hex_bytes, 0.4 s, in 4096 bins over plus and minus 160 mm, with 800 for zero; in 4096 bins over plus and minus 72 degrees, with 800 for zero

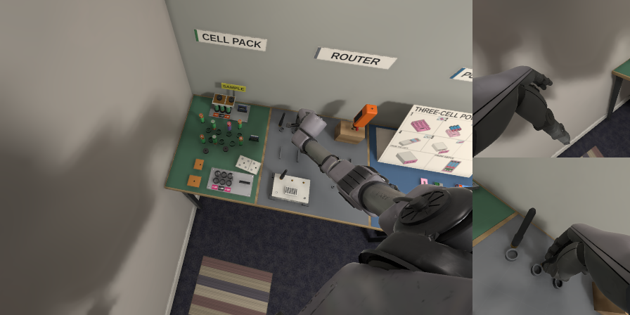R 286 923 516, 0 100 0, 19 0 98, 7, tips 15 35 124, 21 57 125, 5 58 125, -11 40 60, -27 38 55. L -243 691 -223, 1 96 30, 92 11 -37, 96, tips 15 12 123, 26 -105 124, 5 -106 125, -16 -106 122, -40 -102 103. Base. Camera 960, 0 93 36, 100 0 0

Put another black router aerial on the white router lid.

7F975573A7FF8007C7FFF8008008008008008008008008007FF80D7DD80080D7E9800800800800800800000800800800800800800800800800800800800800800800800800800
